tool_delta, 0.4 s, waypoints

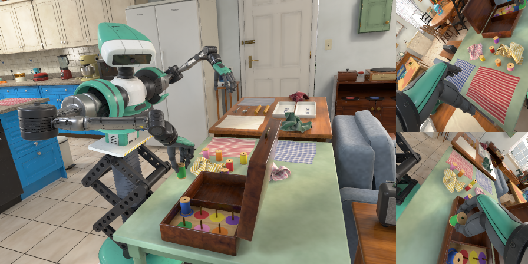R -97 418 881, 1 100 0, 55 -1 84, 24, tips 14 26 125, 24 65 126, 6 66 125, -10 43 56, -22 42 51. L 106 259 1435, 0 100 0, -56 0 83, 96, tips 15 12 123, 21 -106 124, 4 -106 125, -13 -107 122, -28 -104 102. Base. Camera 564, -3 32 95, 100 9 0

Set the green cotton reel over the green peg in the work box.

R406371503500501496486t502516496i499492498m500493497r500500500l501499501 L500500500 B500500500
